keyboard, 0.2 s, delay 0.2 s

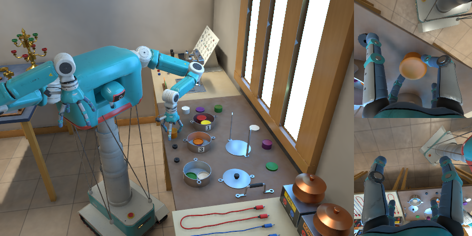R -400 599 963, 0 100 0, 67 0 74, 126, tips 0 -73 123, 72 0 123, 0 72 123, -72 0 123. L -53 940 1341, 0 100 0, -99 0 15, 50, tips 0 31 123, 84 0 118, 0 -33 122, -76 0 122. Base. Camera 1761, -1 54 84, 100 3 0

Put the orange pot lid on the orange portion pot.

L> z7 thumb 0 3 0 middle 0 -3 0
